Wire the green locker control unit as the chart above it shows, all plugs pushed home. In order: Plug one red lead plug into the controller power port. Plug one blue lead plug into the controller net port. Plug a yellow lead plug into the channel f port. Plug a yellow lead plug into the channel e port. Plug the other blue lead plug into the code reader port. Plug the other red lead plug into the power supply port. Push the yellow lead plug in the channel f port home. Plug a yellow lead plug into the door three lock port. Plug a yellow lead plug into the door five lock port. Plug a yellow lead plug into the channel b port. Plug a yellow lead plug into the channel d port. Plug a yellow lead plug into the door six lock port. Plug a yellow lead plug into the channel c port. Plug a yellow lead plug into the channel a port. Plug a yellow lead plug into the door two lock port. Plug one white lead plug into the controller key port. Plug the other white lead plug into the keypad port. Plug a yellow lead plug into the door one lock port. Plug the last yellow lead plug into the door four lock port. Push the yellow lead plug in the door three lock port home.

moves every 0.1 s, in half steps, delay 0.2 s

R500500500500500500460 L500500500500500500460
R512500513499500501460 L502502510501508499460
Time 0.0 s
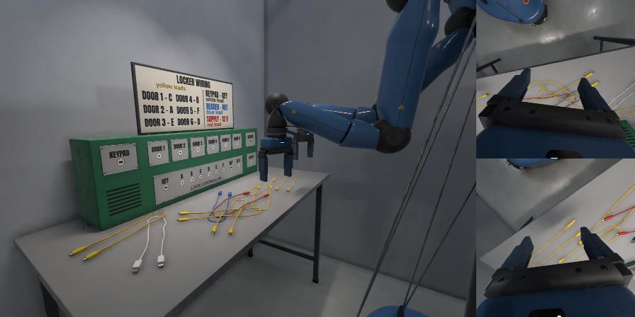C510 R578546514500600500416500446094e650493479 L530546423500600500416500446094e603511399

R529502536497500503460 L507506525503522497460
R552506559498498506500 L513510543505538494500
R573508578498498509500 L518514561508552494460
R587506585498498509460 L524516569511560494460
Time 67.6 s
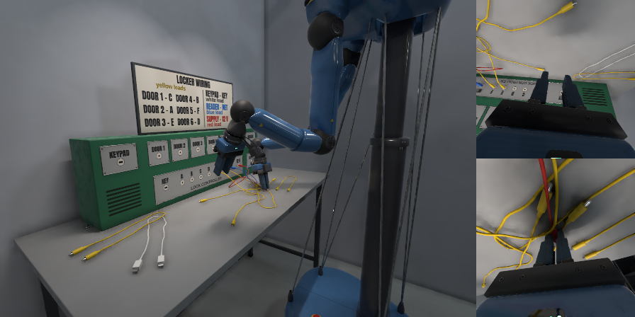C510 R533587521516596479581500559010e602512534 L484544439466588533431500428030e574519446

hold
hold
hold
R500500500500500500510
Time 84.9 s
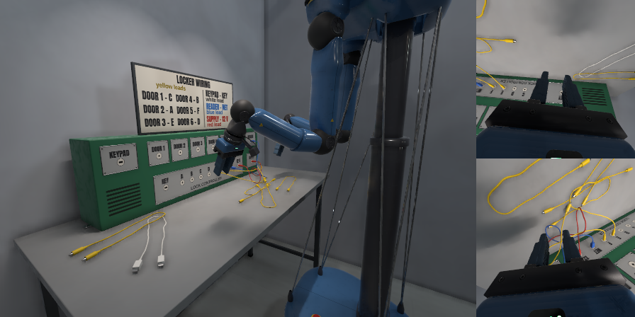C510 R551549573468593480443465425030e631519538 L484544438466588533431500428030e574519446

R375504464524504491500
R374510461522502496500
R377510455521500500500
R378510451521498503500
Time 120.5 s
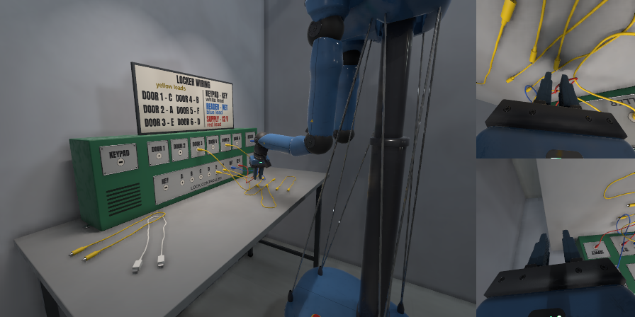C510 R612544622458588521455500411029e636519534 L524576537492592538402500481019e573519448

R500500500 L500502500
L500516500
L500530500
L501538499501498501500
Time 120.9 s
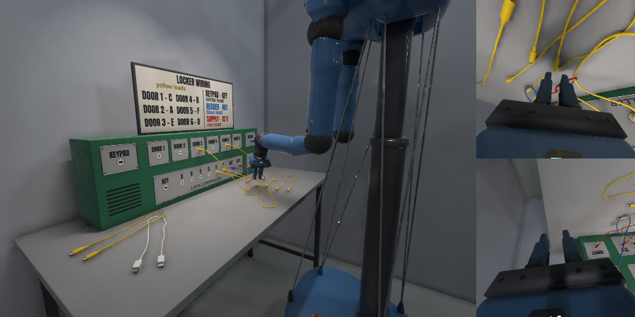C510 R612545622458588521455500411029e636519534 L524576537492592538402500481018e573519448

L501540499
L503532497500498500500
L501522499
L501512499
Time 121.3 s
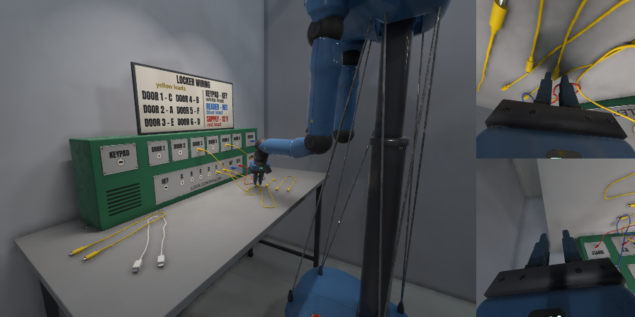C510 R612545622458588521455500411029e636519534 L524584537492592538402500480019e573519448

hold
hold
L500502500500500500482
hold
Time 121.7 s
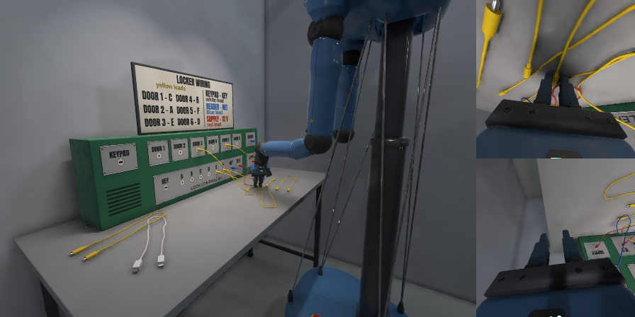C510 R612545622458588521455500411029e636519534 L524587536492592538402500479018e573519448

hold
hold
hold
hold
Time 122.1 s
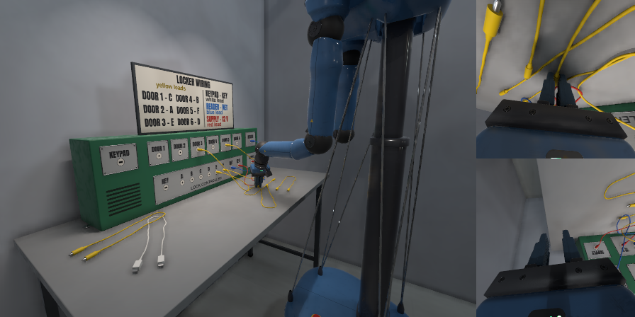C510 R612545622458588521455500411029e636519534 L524587536492592539402500479011e573519448

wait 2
L497472500500498500500
L491440495500496500500
L463426475501486496500
L432428453502472491500
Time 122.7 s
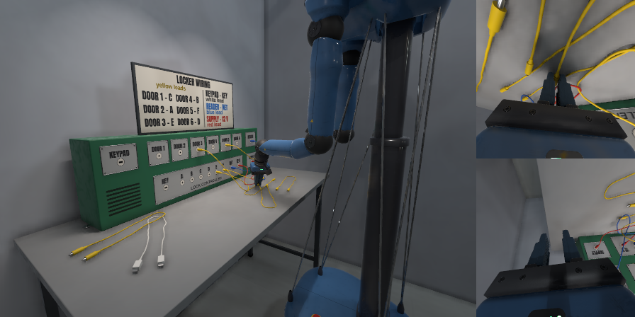C510 R612545622458588521455500411029e636519534 L523581536491592538402500478011e573519447

L411442437504464490500
L398458428504460490500
L389470429504460490500
L384478432505460491500
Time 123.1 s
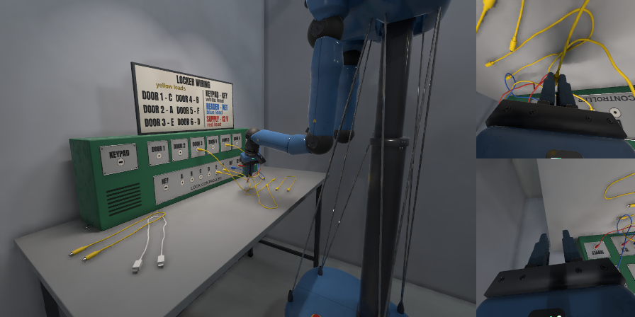C510 R612545622458588521455500411029e636519534 L506568523488591539411508455011e572519448

L380486434504462493500
L378490435504466493500
L378494435505468494500
L383496436504470496500
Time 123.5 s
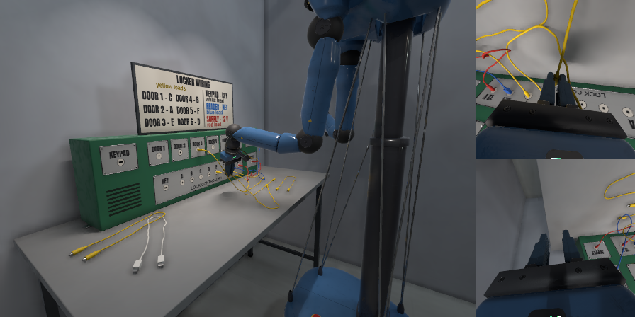C510 R612545622458588521455500411029e636519534 L480564509484591539428516433011e561518452

L390500446503474497500
L401506461503480497500
L430516486501488499500
L456520507
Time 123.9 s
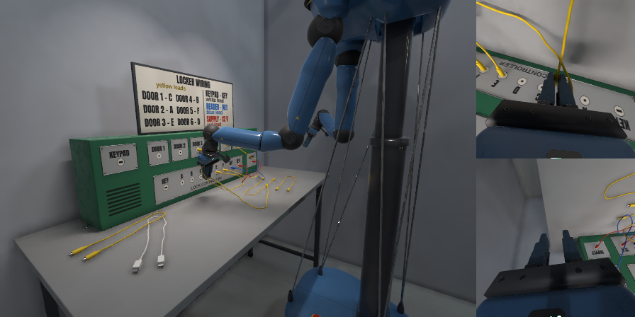C510 R612544622458588521455500411029e636519534 L458564498480590538441520422010e549515454

L478514510500498500500
L492508503
L497504500
hold
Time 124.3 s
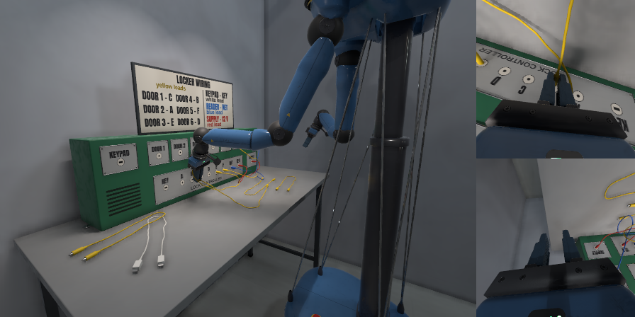C510 R612545622458588521455500411029e636519534 L450567499479590537444520420010e539511456

hold
hold
L515502486
L530502473
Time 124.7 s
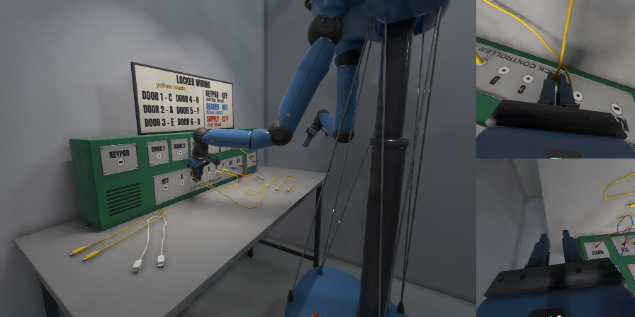C510 R612545622458588521455500411029e636519534 L449567499479590538444520420010e539511456

L546498460
L559494451
L568490448
L571488450
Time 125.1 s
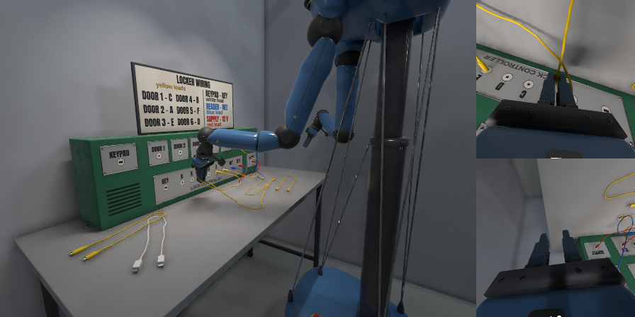C510 R612545622458588521455500411029e636519534 L457566493479590538444520420010e545514453

L567488458
L560488465
L548488473
L536490481
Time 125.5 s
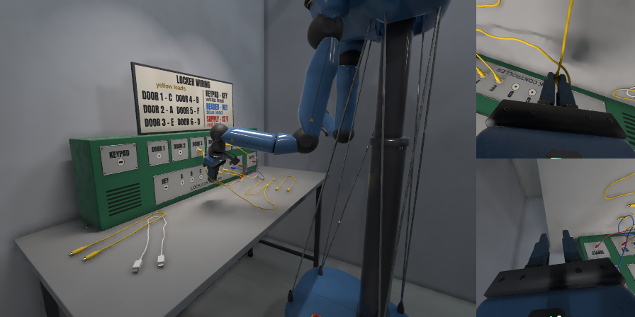C510 R612545622458588521455500411029e636519534 L472562482479590538444521420010e563518448

L521496489
L509500492
hold
hold
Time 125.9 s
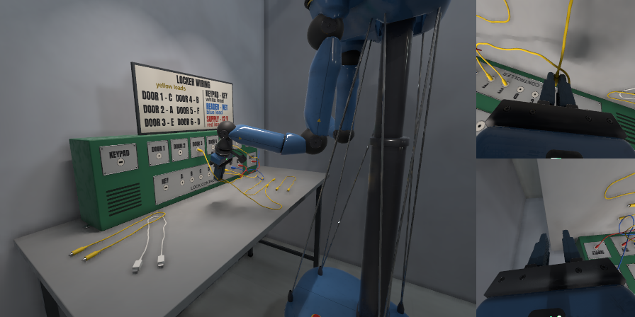C510 R612545622458588521455500411029e636519534 L477561480479590538444521420010e567519447

hold
hold
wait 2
L514496518
L525490538
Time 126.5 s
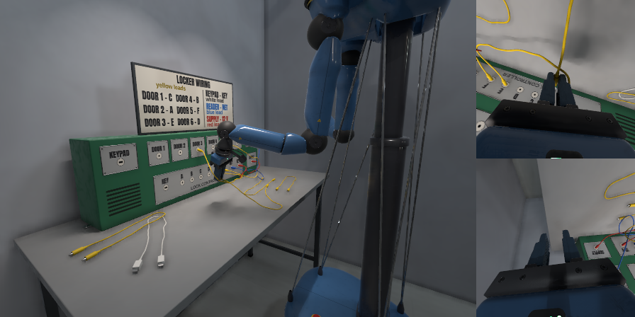C510 R612545622458588521455500411029e636519534 L477561479479590538444521420010e568519447

L536480553
L545470561
L549466557
L548466545
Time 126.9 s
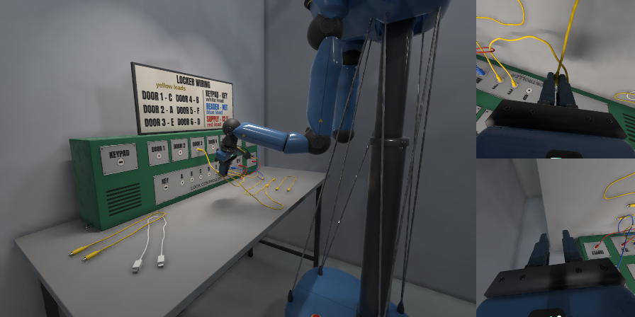C510 R612545622458588521455500411029e636519534 L484557490479590537445520419011e572519447

L539472532
L528478522
L516488512
L506496502
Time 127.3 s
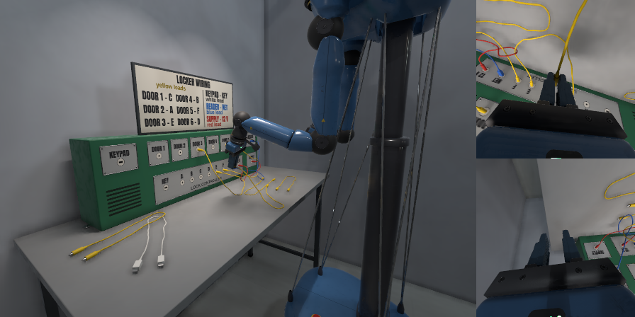C510 R612545622458588521455500411029e636519534 L492551498479590538444520419011e575519446

hold
hold
hold
L491506476504500496500
L480516450508500491500
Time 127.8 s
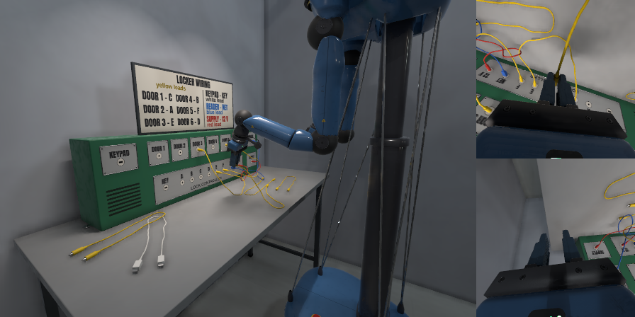C510 R612545622458588521455500411029e636519534 L493550498479590538444521420011e576519445

L463524427513500488500
L444530418518500486500
L417532443518500489500
L398532479515498495500
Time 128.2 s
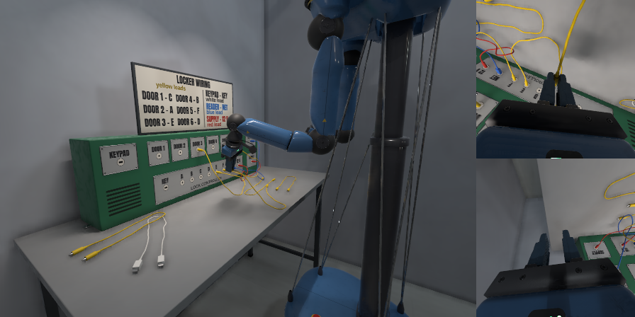C510 R612545622458588521455500411029e636519534 L486555484487587547447534423011e571519446

L394528526
L399524560
L412522572499500501500
L426522565
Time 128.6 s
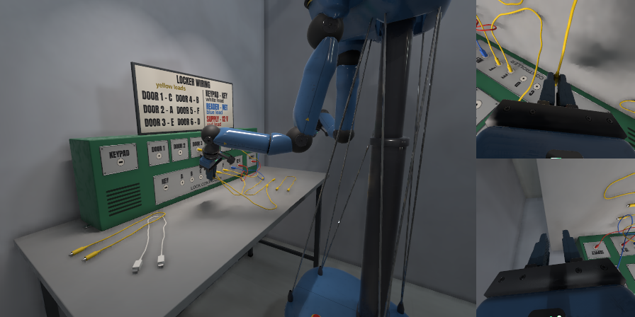C510 R612544622458588521455500411029e636519534 L463562487489584553448541425011e549515448

L446522549
L465518530
L483512517
hold
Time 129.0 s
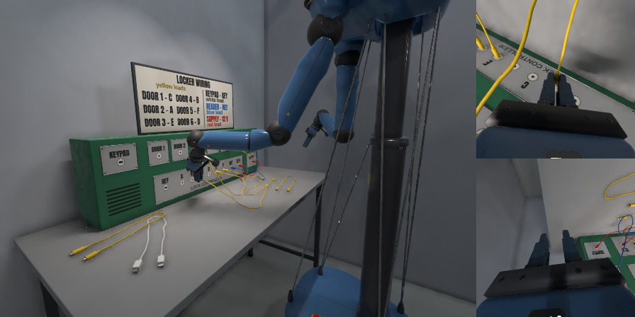C510 R612545622458588521455500411029e636519534 L451566497489584553448541425011e537511452

L500500503
hold
hold
hold
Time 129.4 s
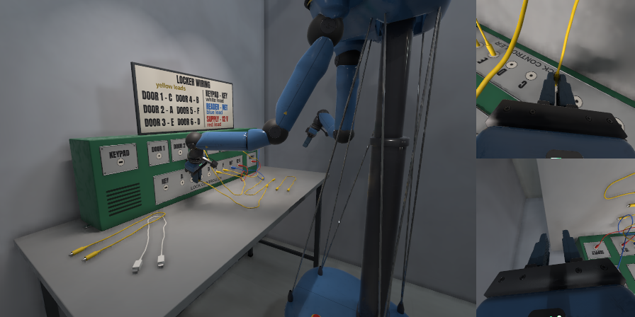C510 R612545622458588521455500411029e636519534 L450567499489584553448541425011e534509453

L497500503
L495500506
L493500507
L492498506
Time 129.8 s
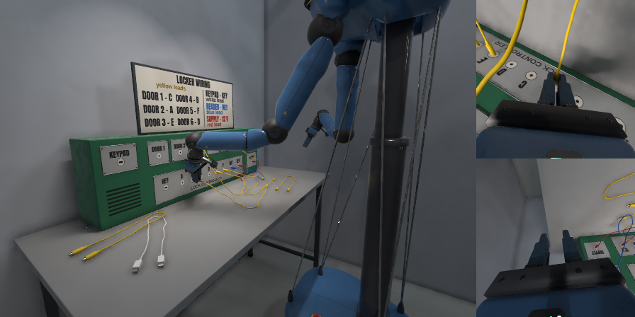C510 R612545622458588521455500411029e636519534 L449567499489584553448541425011e534509453

L489498506
L489500506
L485498511500500500500
L481498515
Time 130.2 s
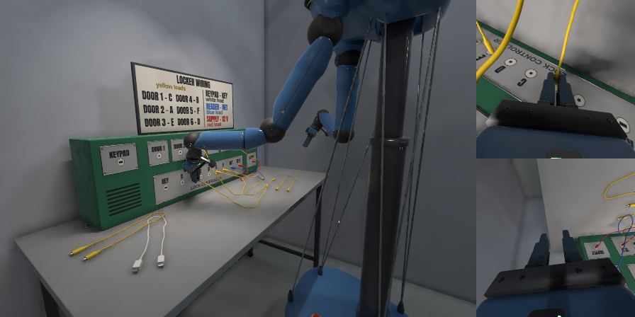C510 R612545622458588521455500411029e636519534 L448568500489584553448541425011e532508454

L477500517
L474500517
L480498514
L482498511
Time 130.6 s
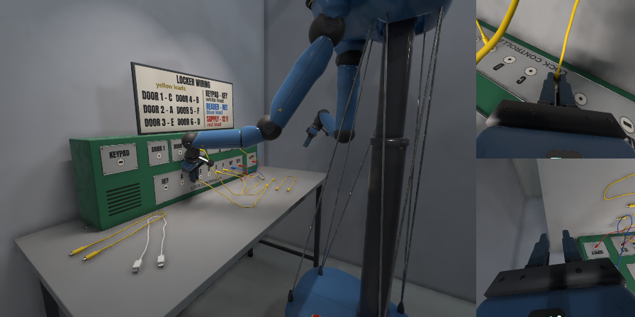C510 R613544621458588521455500410029e636519534 L446568502491585552448541425011e528506455

L492498506
L501498499
L504498498
hold
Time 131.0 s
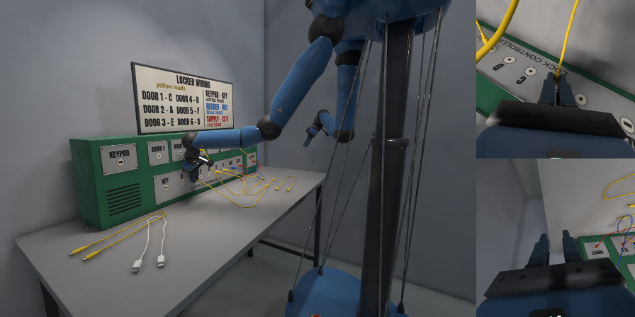C510 R612544622458588521455500411029e636519534 L446568502490584553448541425010e530507455

hold
hold
L501498499500500500500 B500500500
hold
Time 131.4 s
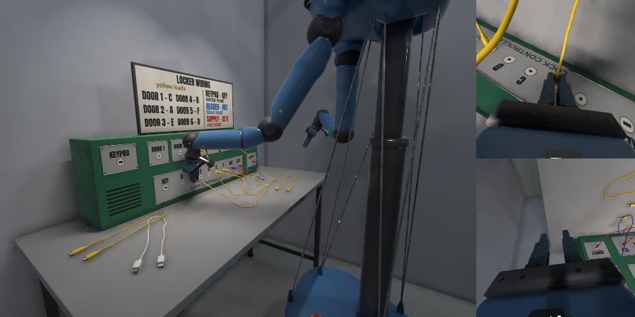C510 R612545622458588521455500411029e636519534 L446568502489584553448540425010e530507455

hold
hold
L501498499500500500516
hold
hold
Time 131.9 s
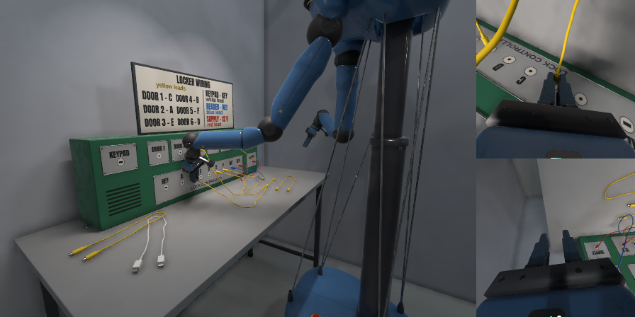C510 R612545622458588521455500411029e636519534 L446568502489584553448540425010e530507455

hold
hold
hold
L502476486500502500495
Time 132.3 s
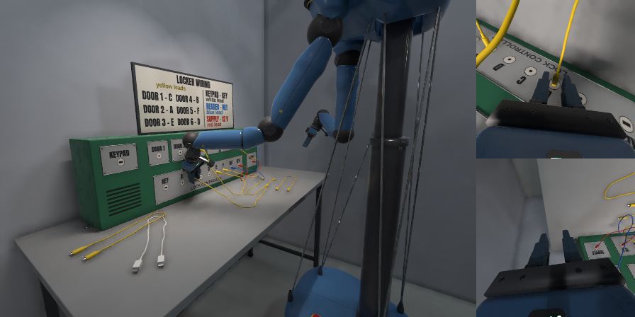C510 R612545622458588521455500411029e636519534 L446567501489584553448540425026e530507455

L509452468
L531440444503500500500
L555440429
L579448423
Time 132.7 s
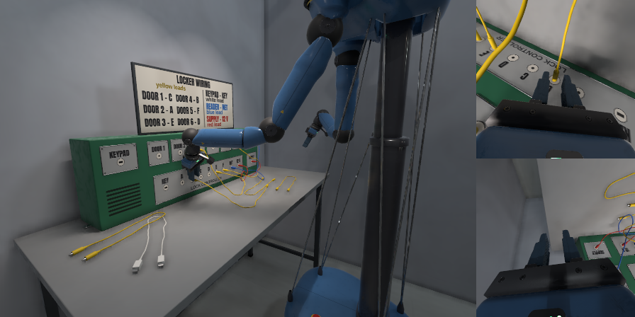C510 R612545622458588521455500411029e636519534 L448561497489584553447540425026e535510452

L598460432499504499500
L611474468493516502500
L617486513488532505500
L607502557483548507500
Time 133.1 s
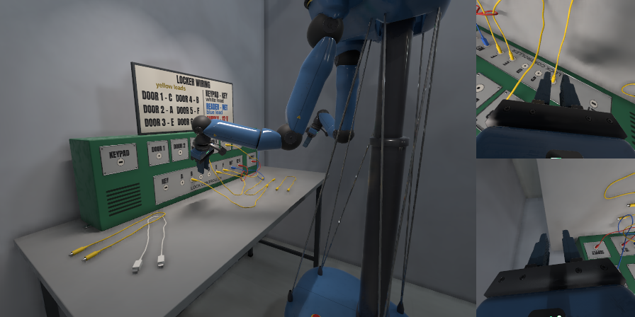C510 R612544622458588521455500411029e636519534 L466550481490584553446540426021e553516447

L592514587482558508500
L581524599481564510500
L573530602482566511500
L569534604484566512500
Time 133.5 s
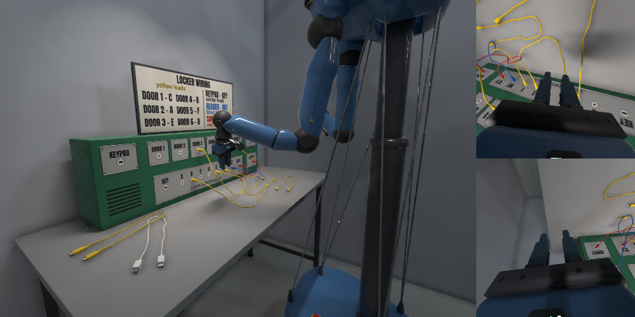C510 R612545622458588521455500411029e636519534 L486550492500589545423529443021e561518449

L566536604484564515500
L563538607484564515500
L562538605485562514500
L563540604488560513500
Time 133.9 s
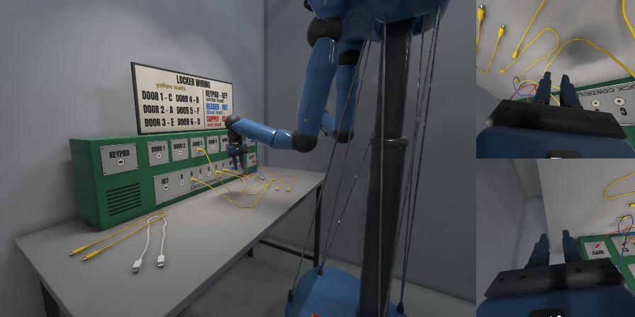C510 R612545622458588521455500411029e636519534 L501558515509595529402515484021e561518455

L566542601490558515500
L565542587491552513500
L558542567494544510500
L541542544496530507500
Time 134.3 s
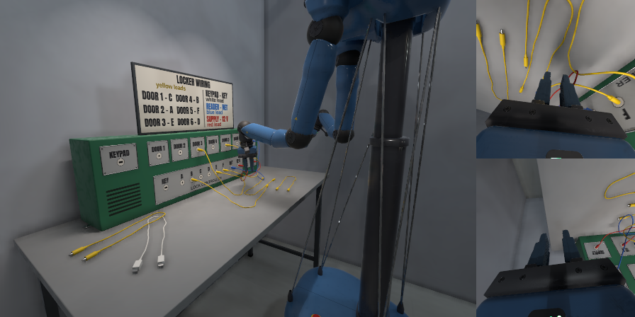C510 R612545622458588521455500411029e636519534 L517568540508599512406504533021e559515469

L523538523499516504500
L509524508
hold
hold
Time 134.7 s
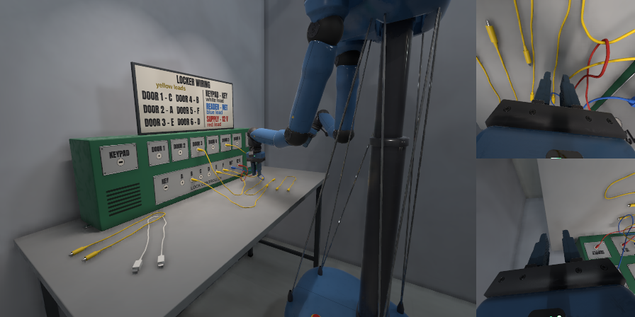C510 R612545622458588521455500411029e636519534 L525577548505600508413501550021e559514473

L500500500
hold
hold
L500516500
L500534500
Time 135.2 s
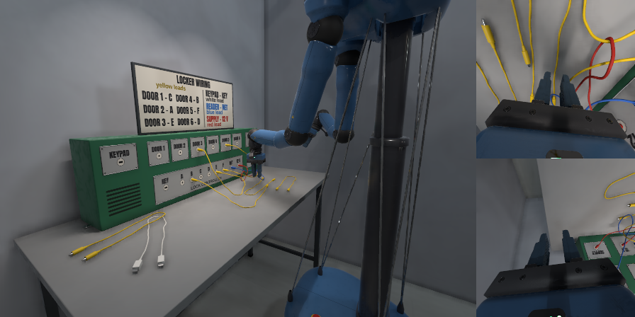C510 R612545622458588521455500411029e636519534 L525577548505600508413501550021e559514473

L500540500
L500538500
L501532499
L503524497
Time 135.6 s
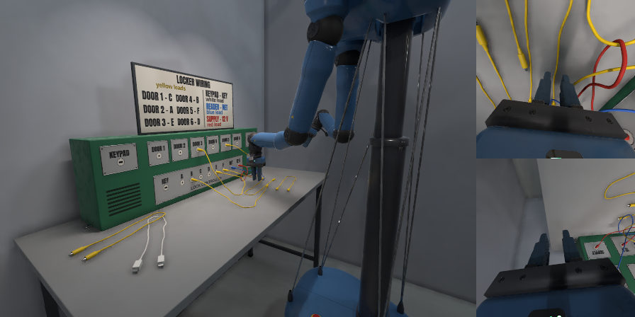C510 R612545622458588521455500411029e636519534 L525583548505600508413501550021e559513474

L501512499
hold
L501500499500500500479
hold
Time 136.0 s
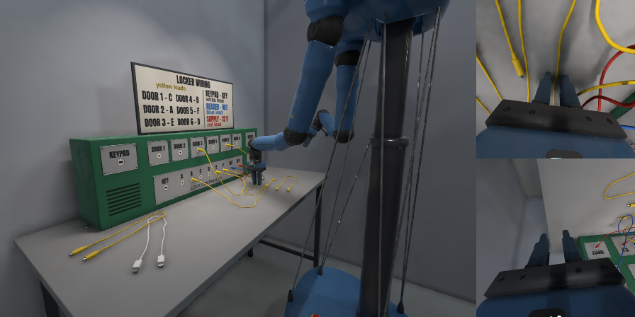C510 R612545622458588521455500411029e636519534 L525588548505600508413500550021e559513474

hold
hold
hold
hold
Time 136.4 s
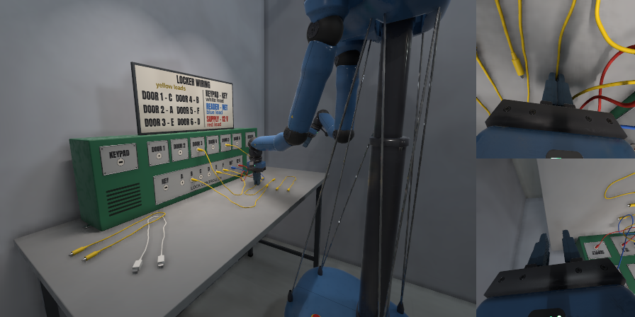C510 R612545622458588521455500411029e636519534 L525588548505600508413500550003e559513474

L496492486
L490486469501500501500
L484484449
L482488430
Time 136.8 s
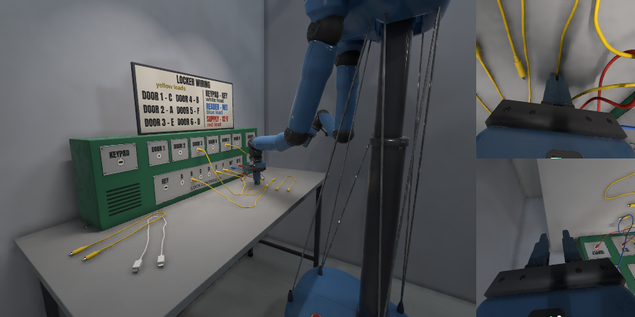C510 R612545622458588521455500411029e636519534 L524587545505599509413500550003e560514471

L483498429
L486508440
L490512457
L494514471500500500519
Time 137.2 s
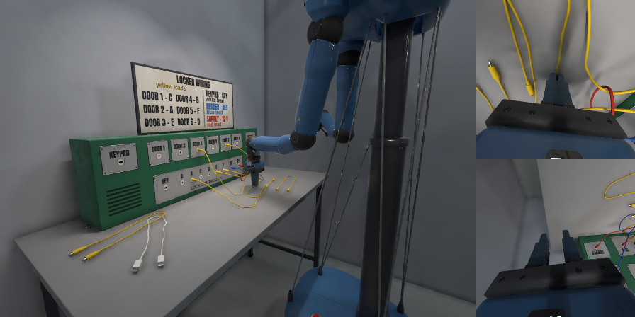C510 R612544622458588521455500411029e636519534 L521586532505599509413500550003e563517462

L496510483
hold
hold
L500498503
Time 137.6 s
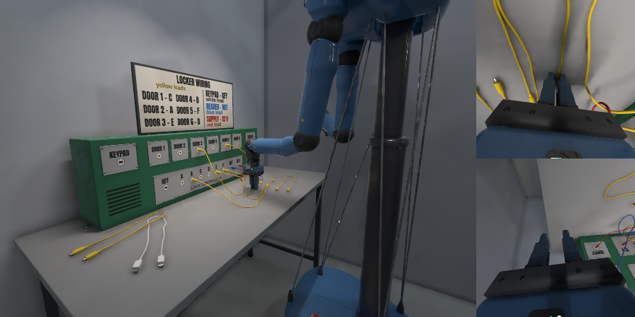C510 R612545622458588521455500411029e636519534 L519588526505599509413500550022e565518458

L502496513
L506490521
L507474522
L505456518
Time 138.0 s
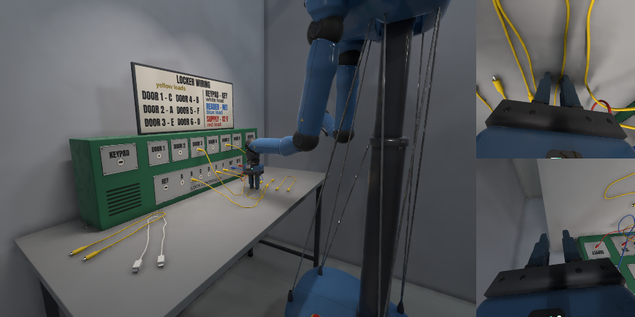C510 R612545622458588521455500411029e636519534 L520587528505599509413500550022e564517459

L502442510
L500442503
L500464500
L500488500
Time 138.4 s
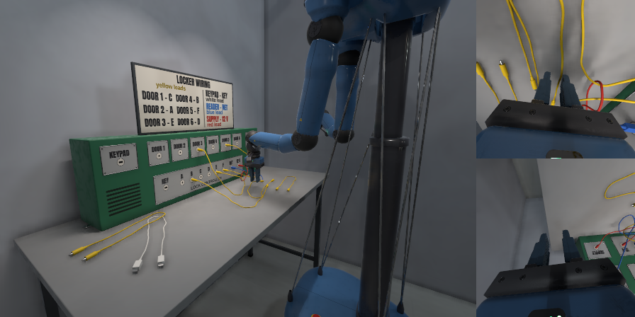C510 R612545622458588521455500411029e636519534 L521576531505599509413499550022e564517460

hold
hold
L509498524505504497506
L517494550512508492500
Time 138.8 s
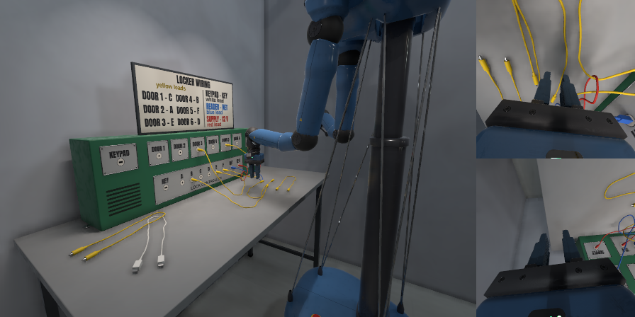C510 R612545622458588521455500411029e636519534 L521574531505599509413500550022e564517460

L529492573518510486500
L535490590523512483500
L538494590523512483500
L533500577520510486500
